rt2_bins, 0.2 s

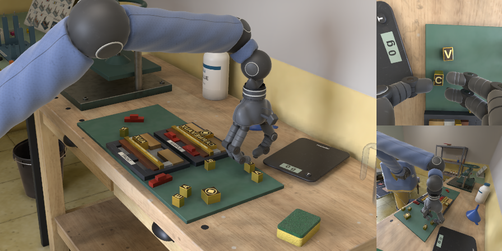R 570 -847 930, 0 0 -100, -85 53 0, 20, tips 0 -22 158, 15 21 160, -15 20 160. Base. Camera -680 -1281 1626, 81 41 -42, 45 -89 1

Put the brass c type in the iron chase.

0 128 129 123 128 128 128 221 128 128 128 128 128 128 128 128 128 128 128 128
